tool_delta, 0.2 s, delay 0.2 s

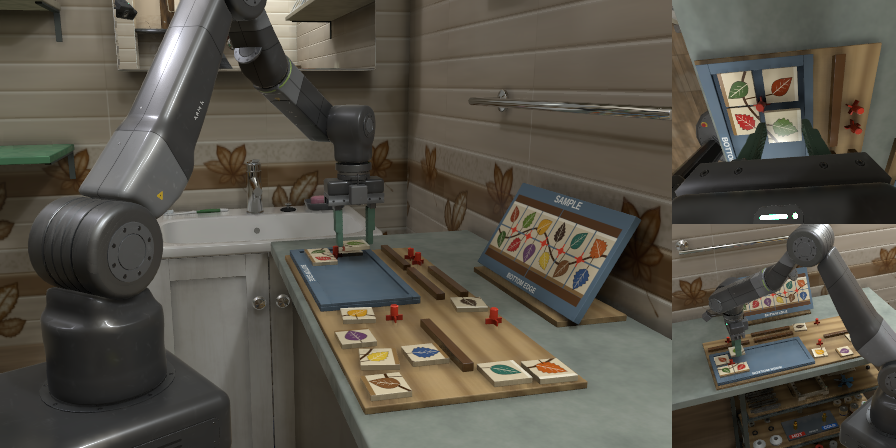R 35 303 1218, 1 100 0, 98 -1 21, 50. Base. Camera 1215, 0 22 98, 100 1 0

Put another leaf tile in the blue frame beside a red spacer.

R500500522500500500499 B500500500
